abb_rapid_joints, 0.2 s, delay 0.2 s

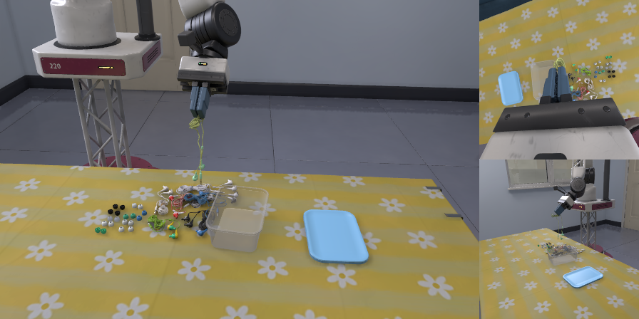R joints -46 2 61 91 80 -37 145, 604 452 272, 74 -9 -67, -12 -99 0, 2. Camera 1315 559 558, -87 -3 -49, -4 100 2
MoveAbsJ [-46.4,1.7,61.3,91.4,79.5,-37.1,144.9], vmax, fine, tool0;
g_MoveTo 2.1;

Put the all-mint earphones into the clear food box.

MoveAbsJ [-49.3,8.2,57.2,86.6,88.1,-40.7,141.7], vmax, fine, tool0;
g_MoveTo 0.0;
